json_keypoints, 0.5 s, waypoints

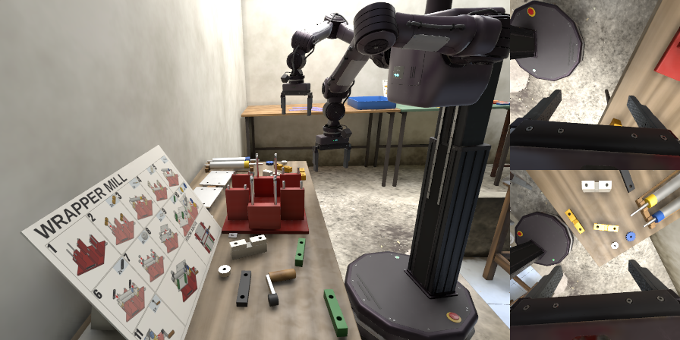R 441 -270 262, 0 0 -100, 76 -65 0, 110. L 367 -29 88, -1 0 -100, 100 9 -1, 110. Base. Camera 744 917 440, -9 -94 -34, -99 11 -4
{"right": {"points": [441.2, -270.4, 381.6, 391.7, -227.6, 261.8, 490.7, -311.9, 261.3]}, "left": {"points": [367.7, -29.3, 208.3, 431.7, -23.7, 87.9, 302.2, -35.2, 88.7]}, "base": [0.0, 0.0, 0.000]}

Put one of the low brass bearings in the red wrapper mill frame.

{"right": {"points": [441.2, -269.9, 381.1, 391.6, -227.4, 261.3, 490.6, -311.7, 260.9]}, "left": {"points": [358.0, -45.0, 201.5, 422.1, -45.6, 81.0, 292.1, -44.5, 81.9]}}
